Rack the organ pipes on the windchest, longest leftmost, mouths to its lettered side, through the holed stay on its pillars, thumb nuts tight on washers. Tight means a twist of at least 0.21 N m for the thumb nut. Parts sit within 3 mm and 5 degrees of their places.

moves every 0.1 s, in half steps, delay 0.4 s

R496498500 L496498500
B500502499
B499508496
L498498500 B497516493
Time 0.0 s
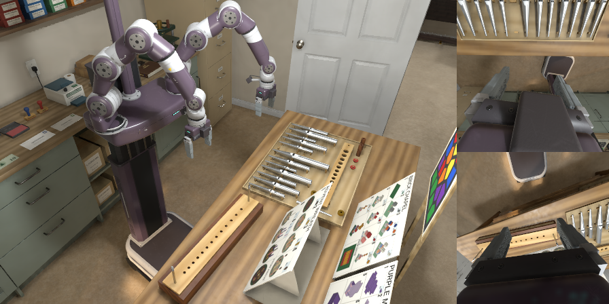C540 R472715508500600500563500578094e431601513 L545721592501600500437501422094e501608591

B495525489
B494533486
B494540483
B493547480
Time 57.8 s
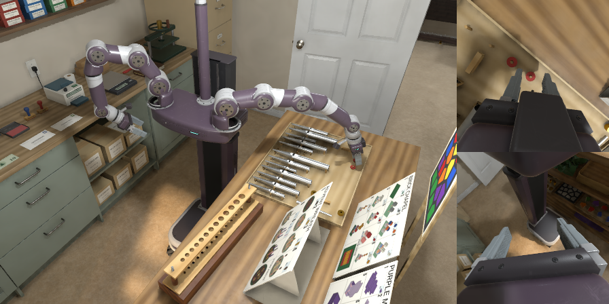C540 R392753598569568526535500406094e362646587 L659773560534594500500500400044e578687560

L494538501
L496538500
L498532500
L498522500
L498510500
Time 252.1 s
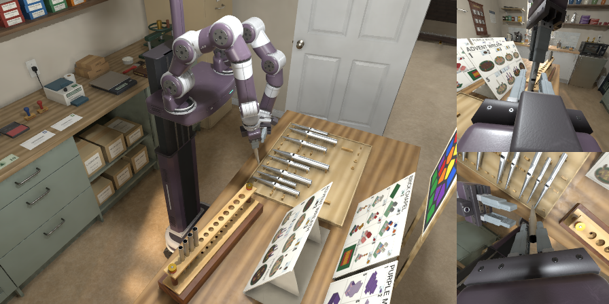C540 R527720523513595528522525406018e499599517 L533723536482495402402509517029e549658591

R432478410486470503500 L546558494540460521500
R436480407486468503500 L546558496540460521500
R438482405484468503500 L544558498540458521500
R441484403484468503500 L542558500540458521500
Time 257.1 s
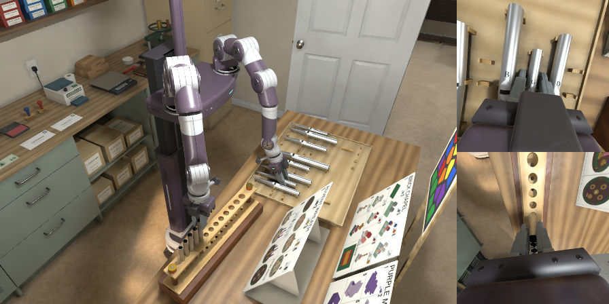C540 R476735431498600494591500458018e469619472 L568784532537590479451500413029e537664560

hold
R498494502 L500496504
R498482504 L500482504
R501464510500502500500 L498464500498502500500
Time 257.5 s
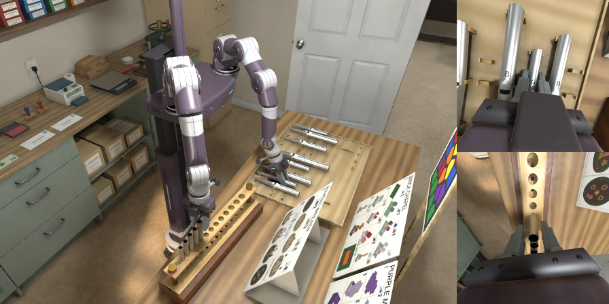C540 R477736431497600494591500458035e469620471 L568783532538590480452500412019e537664560

R515452531504508500500 L493440493494508497500
R529446558506516499500 L491424485487514491500
R543456583510524499500 L485416471477524486500
R550468596512528499509 L477414462468534483500
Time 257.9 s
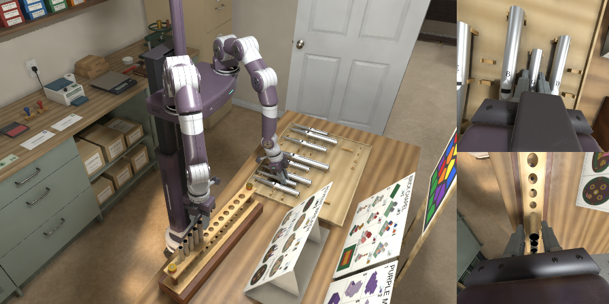C540 R477733431497600494590500457035e469617473 L568780532537590479452500412019e537661560

R555476600512530499500 L468418459464538481500
R555476602512530499500 L465422461462538479500
R555476602514530499500 L461424467460540479500
R555476602514530497500 L457426472460540479500
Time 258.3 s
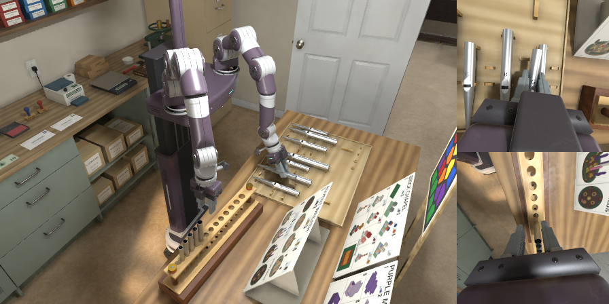C540 R485724446497600500583502444045e474607481 L565763526541582460438493422019e534649563

R555476604514530497500 L454428480460540479500
R555476604514530497500 L453434488462540479500
R557476603514532497500 L451438494462540479500
R557476603514532497500 L450442498460540479500
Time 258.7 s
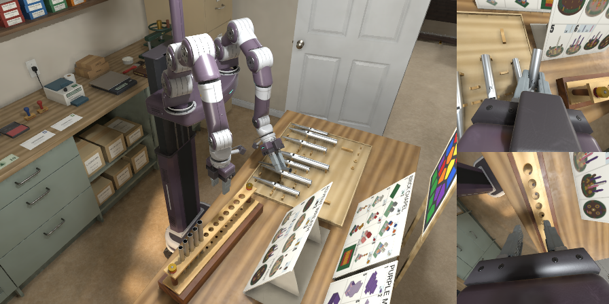C540 R495720464498600508570507429044e479602488 L558749520537564433420486442019e532644566

R555474602514530497500 L450446504460540479500
R557474601516530497500 L449450512460540479500
R557474601516530497500 L451456518460540479500
R557476599514530499500 L452466524460540479500
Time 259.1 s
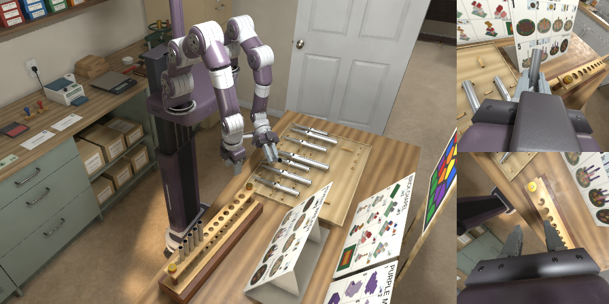C540 R508715487503599516551513415044e485596501 L547735517521536409404489474019e534645572

R554476596514528497500 L456474530462538479500
R550478588512526497500 L461482532466534481500
R536482567510520497500 L470490525475526486500
R524486544508514497500 L481494516483518491500
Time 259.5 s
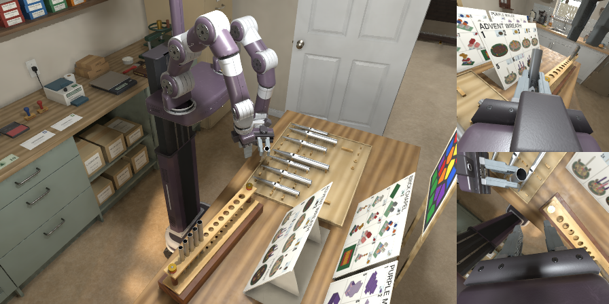C540 R520710507508597524532520407044e489592512 L537726520497509400400500503019e539653578

R510492521 L491496507
hold
L496500500500500498500
hold
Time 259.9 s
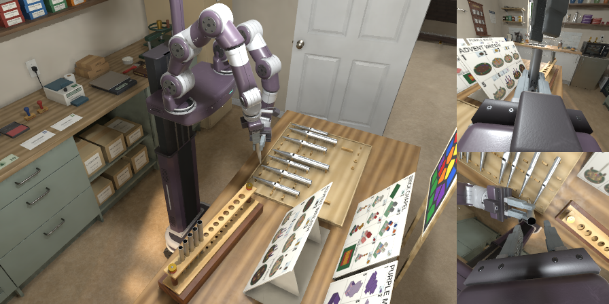C540 R528707521513595528518525405044e491590520 L531724525478491403403512521019e543660583

R500498502 L498498502
R500500504
R499514506
R497528508500500502500
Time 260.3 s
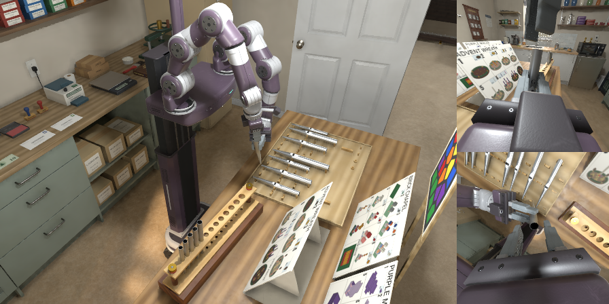C540 R528706522514595529517526405044e491590520 L530724525477491403403514522019e543661583

R497540510
R501546514
R503542514
R503530512500500500465
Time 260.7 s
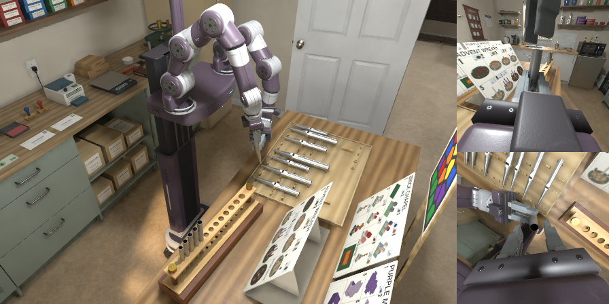C540 R528709522513595529517526405044e493592519 L531724525477491403403514522019e543661583

R501514508
hold
hold
L498498500500500500515
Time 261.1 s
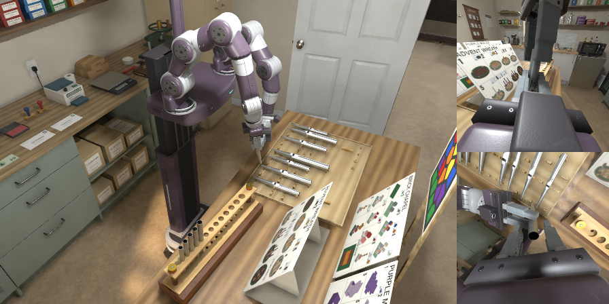C540 R529717525512595529517527405044e498597519 L531724525477491403403514522019e543661583

hold
R500500502
hold
L498498504
